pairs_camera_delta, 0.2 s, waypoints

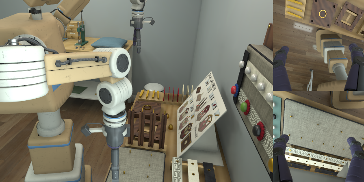R -62 212 637, -4 90 43, -10 -43 90, 126, tips 0 -73 146, 0 72 147. L 0 -230 1141, -4 90 43, 15 43 -89, 126, tips 0 75 146, 0 -74 147. Base. Camera 668, 3 -90 -43

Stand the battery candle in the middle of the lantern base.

R: position x=+19 y=+33 z=-44 grip=-19 thumb thumb_x=+0 thumb_y=+11 thumb_z=+0 index index_x=+0 index_y=-12 index_z=+0 | L: position x=+0 y=+0 z=-1
